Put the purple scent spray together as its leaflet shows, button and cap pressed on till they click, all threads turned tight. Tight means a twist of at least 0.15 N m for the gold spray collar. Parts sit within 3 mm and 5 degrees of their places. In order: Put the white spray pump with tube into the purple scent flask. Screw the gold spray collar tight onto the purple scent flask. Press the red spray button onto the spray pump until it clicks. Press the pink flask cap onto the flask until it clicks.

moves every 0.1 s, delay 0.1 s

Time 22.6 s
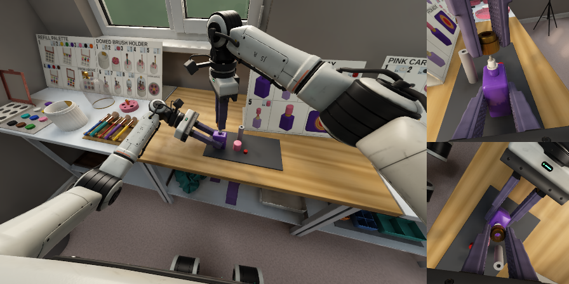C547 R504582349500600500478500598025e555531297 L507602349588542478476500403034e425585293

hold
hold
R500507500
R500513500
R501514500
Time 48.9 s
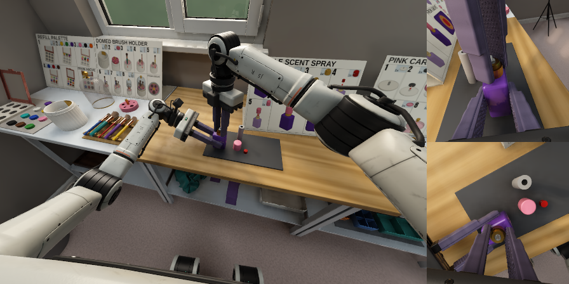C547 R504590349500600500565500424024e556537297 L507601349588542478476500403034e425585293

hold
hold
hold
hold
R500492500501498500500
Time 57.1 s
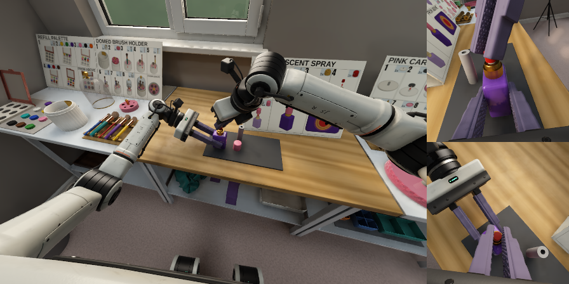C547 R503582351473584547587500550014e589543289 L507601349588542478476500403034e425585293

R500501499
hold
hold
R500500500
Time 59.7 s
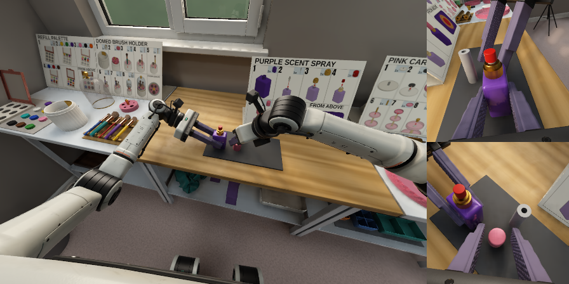C547 R521601347478583551592500540045e602554279 L507602349588542478476500403034e424585293

hold
R500500500
R500500500500500500478
hold
hold
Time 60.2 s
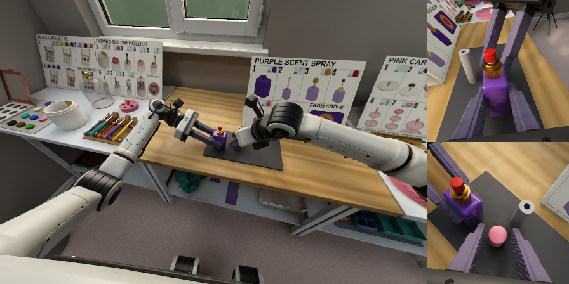C547 R521602347478583551592500540045e602555279 L507602349588542478476500403034e425585293

hold
hold
hold
hold
R500500500500500500490
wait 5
R500486500
R499471500500499500500
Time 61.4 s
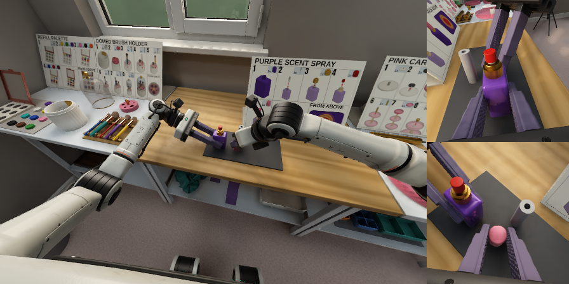C547 R521602347478583551592500540030e602554279 L507602349588542478476500403034e424585293

R497458500500498500500
R492451501500497500500e495473510
R481451503500496500500
R471456505500495500500
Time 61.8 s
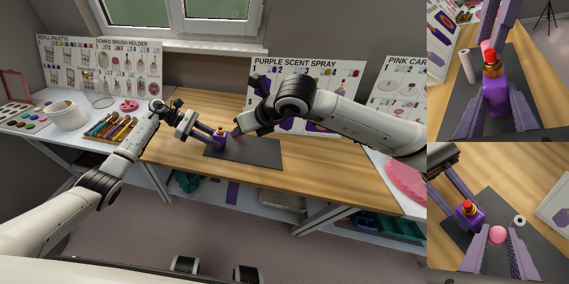C547 R518583348476583551590500543030e599543283 L507602349588542478476500403034e424585293

R466468505500495500500
R468481505500496500500
R478498503501497500500
R490510502
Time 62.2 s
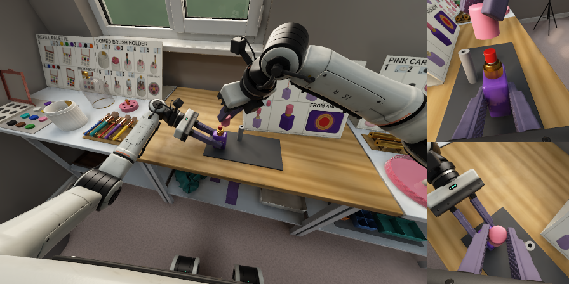C547 R505571350473583548587500549030e589538290 L507601349588542478476500403034e425585293

R498510501
hold
hold
hold
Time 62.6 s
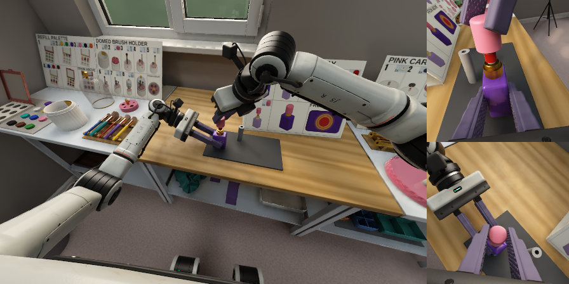C547 R503574350472583549587500550030e589540290 L507601349588542478476500403034e424585293

R500509500
R500516500
R500516500
R500510500
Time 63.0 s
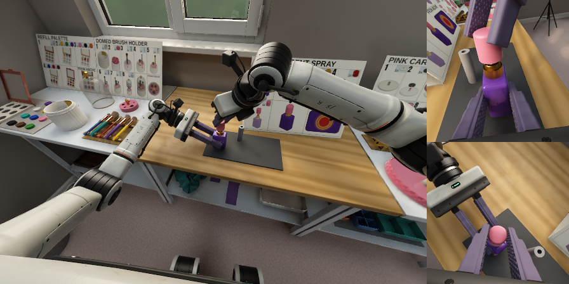C547 R503579350472583549587500549030e589542289 L507601349588542478476500403034e424585293

hold
R500501500
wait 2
R499503500
R499505500
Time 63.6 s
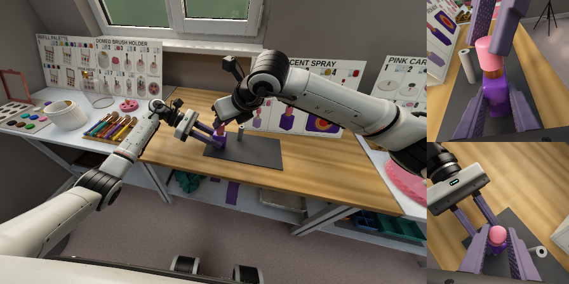C547 R503581350472583549587500549030e589543289 L507601349588542478476500403034e424585293

R500507500
R500509500
hold
hold
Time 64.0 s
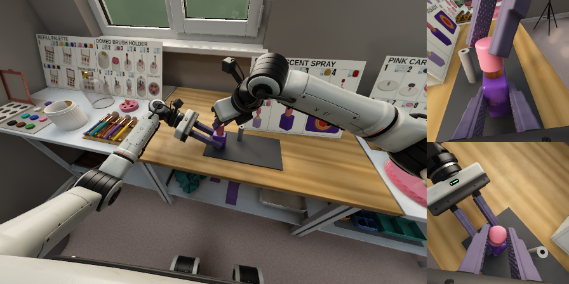C546 R503581351472582550587500550030e590544289 L507602349588542478476500403034e424585293

R500505500
R500503500
R500500500
R500497500
hold
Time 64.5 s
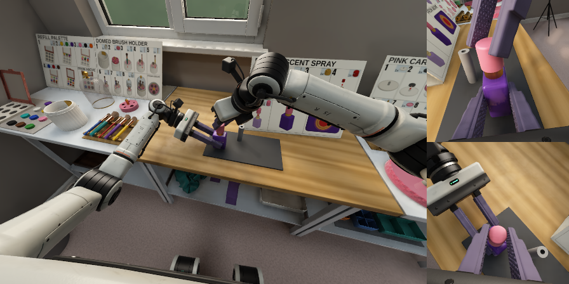C547 R503581350472582549587500549030e589544289 L507601349588542478476500403034e424585293

hold
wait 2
R500501500
R500502500499500500518 L500501500500500500518
hold
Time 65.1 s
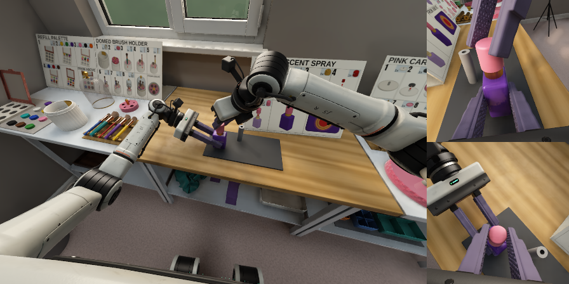C547 R503581350472583549587500550030e589543289 L507601349588542478476499403034e425585293

L500499500501500500500
L500499500
hold
hold
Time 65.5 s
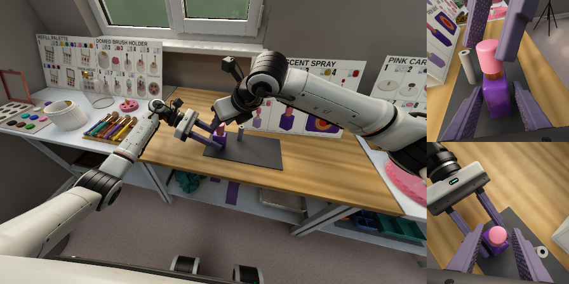C547 R503581350472583548587500549048e589543289 L507601349588542478476500403052e424585293

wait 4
L500501500
hold
hold
hold
R500488499 L489494503
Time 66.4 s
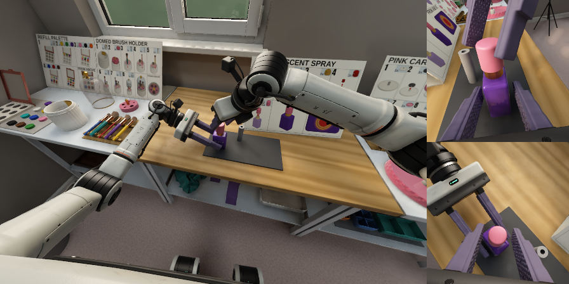C547 R503581350472583548587500549048e589543289 L507602349588542478476500403052e424585293

R501476497 L476488505
R504468489 L463480507
R509468479 L458475504
R513470469 L462467494
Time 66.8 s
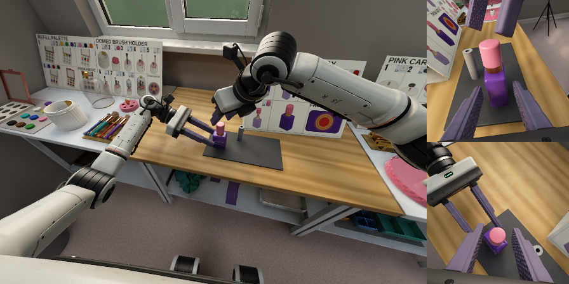C547 R505571347472583549587500549048e591537289 L495595351588542479476500403052e417581294

R515475463 L471463484
R513482469 L480469483
R509488479 L487479487
R504495490 L493490493
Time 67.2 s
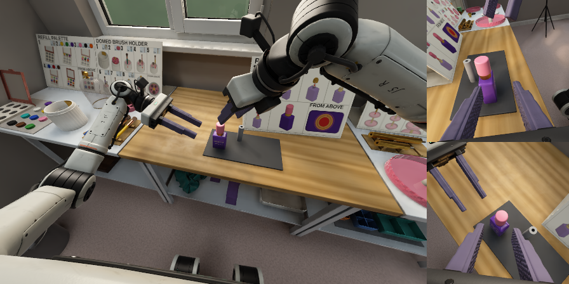C546 R510561334472583549587500549048e597533286 L484582346588543479477501403052e408580291

hold
hold
R500500500
L501499500
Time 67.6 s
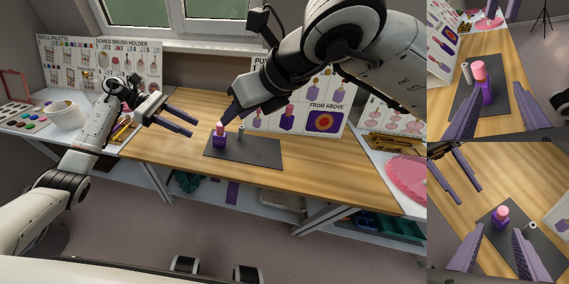C547 R511560332472583548587500549048e597533285 L482580344588542479476500403052e408580291

hold
hold
hold
hold
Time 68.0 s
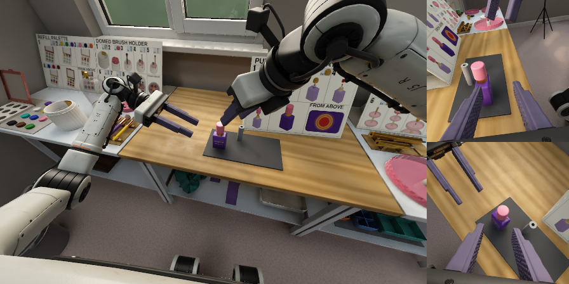C547 R511560332472583548587500549048e597533285 L483580344588542478476500403052e408580291

hold
hold
hold
hold
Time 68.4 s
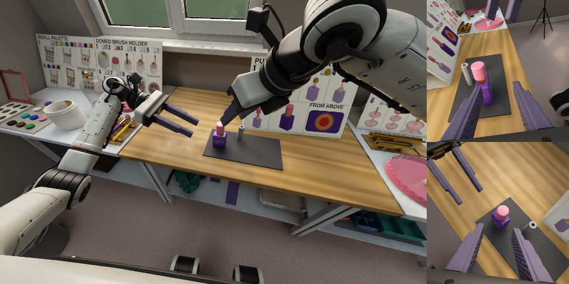C547 R511560332472583548587500549048e597533285 L483580344588542478476500403052e408580291

hold
hold
hold
hold
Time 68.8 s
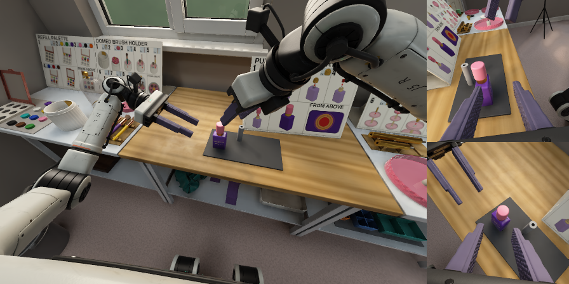C547 R511560332472583548587500549048e597533285 L483580344588542478476500403052e408580291

done
